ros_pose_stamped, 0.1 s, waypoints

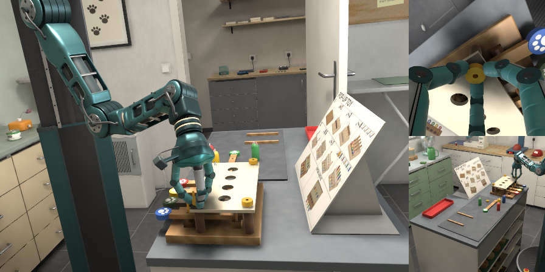R 469 258 113, -1 0 -100, -100 8 1, 19, tips 0 -20 152, 15 9 151, -14 8 152. Base. Camera 1151 67 466, -91 30 -28, 34 94 -10
pose: {position: {x: 0.4689, y: 0.2583, z: 0.1125}, orientation: {x: 0.680, y: -0.733, z: -0.002, w: 0.005}}
gripper: {position: 0.0193}
thumb: {thumb_x: 0.0000, thumb_y: -0.0203, thumb_z: 0.1519}
index: {index_x: 0.0149, index_y: 0.0086, index_z: 0.1512}
middle: {middle_x: -0.0141, middle_y: 0.0082, middle_z: 0.1519}
base: {forward: 0.0000, left: 0.0000, turn_left: 0.000}

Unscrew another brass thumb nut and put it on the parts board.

pose: {position: {x: 0.4699, y: 0.2581, z: 0.1135}, orientation: {x: 0.844, y: -0.537, z: -0.001, w: -0.002}}
gripper: {position: 0.0052}
thumb: {thumb_x: 0.0000, thumb_y: -0.0182, thumb_z: 0.1508}
index: {index_x: 0.0120, index_y: 0.0077, index_z: 0.1503}
middle: {middle_x: -0.0109, middle_y: 0.0060, middle_z: 0.1509}
